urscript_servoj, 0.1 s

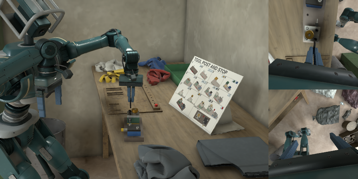R joints 135 81 -102 127 -63 112 -130, 290 -331 1059, 0 0 -100, 0 -100 0, 110. L joints 106 43 -106 106 -80 82 -21, 445 175 921, -1 0 -100, -99 -14 1, 5. Torso joints 328. Base. Camera 857 -1369 1519, -24 92 -32, 97 25 0
servoj([2.3595, 1.4164, -1.7743, 2.2197, -1.1076, 1.9470, -2.2610]) # right
rq_move(0) # right
servoj([1.8491, 0.7486, -1.8430, 1.8456, -1.3884, 1.4398, -0.3686]) # left
rq_move(243) # left
set_torso([0.328])
set_base([0.000, 0.000, 0.0000])

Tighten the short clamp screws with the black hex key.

servoj([1.8403, 0.7405, -1.8438, 1.8314, -1.4012, 1.4322, -0.3907]) # left
rq_move(244) # left
set_base([0.000, 0.000, -0.0002])
